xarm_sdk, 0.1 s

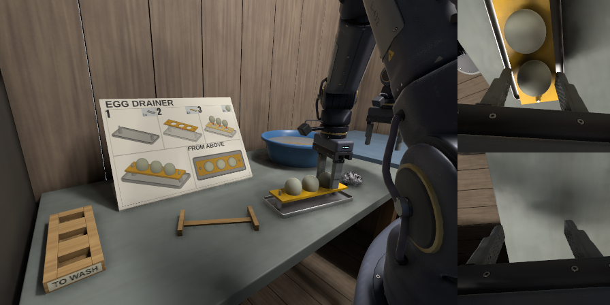R 346 -406 121, 0 0 -100, 100 1 0, 80. L 362 -108 58, -1 -1 -100, 88 -47 -1, 57. Base. Camera 68 448 300, 77 -57 -28, -59 -81 1
right.set_servo_cartesian([346.2, -406.5, 120.8, -179.9, 0.0, 90.6])
right.set_gripper_position(615)
left.set_servo_cartesian([362.2, -108.1, 58.0, -179.6, 0.6, 61.9])
left.set_gripper_position(444)
base.move(0.0, 0.0, 0.0)

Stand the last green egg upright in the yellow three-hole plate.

right.set_servo_cartesian([346.2, -406.4, 120.9, -179.9, 0.0, 90.6])
left.set_servo_cartesian([361.0, -108.2, 84.3, -179.6, 0.6, 61.9])
